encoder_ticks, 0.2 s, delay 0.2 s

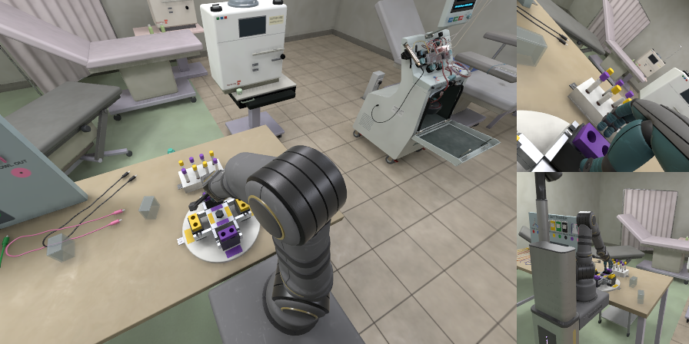R joints -49 5 -36 136 -102 7 115, 451 78 86, 9 0 -100, 100 -1 9, 42, tips 13 13 104, 17 67 105, 3 67 105. Torso joints 551. Base. Camera 9 122 672, 58 -30 -75, -46 -89 0
1485,2106,1634,3600,882,2125,3353,42,13,13,104,17,67,105,3,67,105,551,0,0,2048

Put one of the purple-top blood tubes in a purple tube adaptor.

1495,2070,1642,3569,1299,2151,2920,34,13,18,104,17,62,105,3,62,105,551,0,0,2048
